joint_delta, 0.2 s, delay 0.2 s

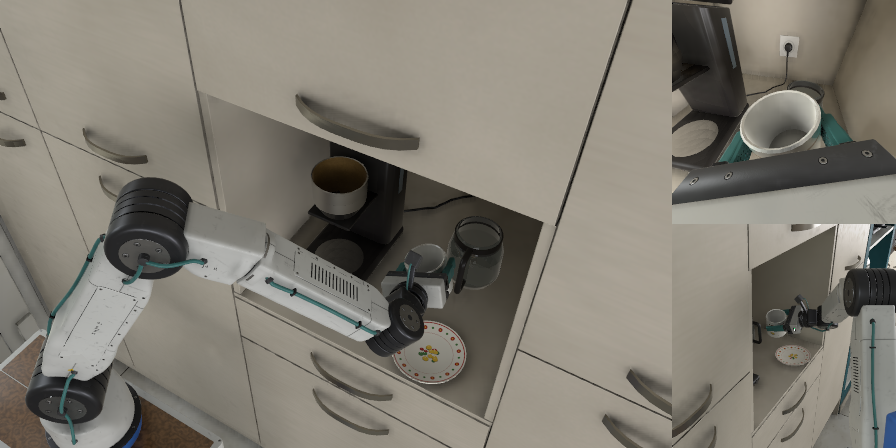R joints 57 25 106 93 60 35, 755 -480 182, 95 13 -28, 21 -93 29, 74. Camera -72 -778 1172, 60 37 -71, 52 -85 -1

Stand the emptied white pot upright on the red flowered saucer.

R503521571600451559490
